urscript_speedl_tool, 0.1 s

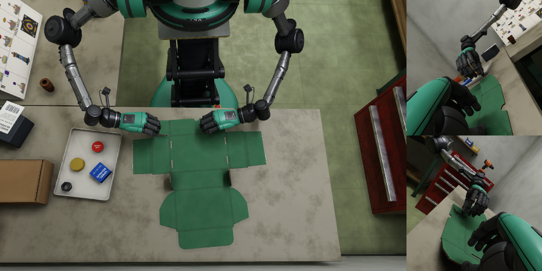R -161 1054 411, 46 89 0, 89 -46 -1, 24, tips 15 27 124, 21 66 125, 4 66 125, -12 67 122, -28 69 109. L 48 1076 429, -57 82 -10, 81 57 14, 21, tips 16 -30 124, 21 -66 126, 4 -66 125, -12 -66 122, -28 -69 109. Base. Camera 1111, 3 94 34, 100 -3 0

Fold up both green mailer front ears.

speedl(in_tool([-0.001, -0.053, 0.076, -0.09, -0.04, 0.03]), a=5) # right
rq_move(192) # right
set_thumb([0.000, 0.000, 0.000]) # right
set_index([0.000, 0.000, 0.000]) # right
set_middle([0.000, 0.000, 0.000]) # right
set_ring([0.000, 0.000, 0.000]) # right
set_little([0.000, 0.000, 0.000]) # right
speedl(in_tool([0.000, 0.000, 0.000, 0.00, 0.00, 0.00]), a=5) # left
rq_move(176) # left
set_thumb([-0.003, 0.017, -0.001]) # left
set_index([0.000, 0.000, 0.000]) # left
set_middle([0.000, 0.000, 0.000]) # left
set_ring([0.000, 0.000, 0.000]) # left
set_little([0.000, 0.000, 0.000]) # left
set_base([0.000, 0.000, 0.00])
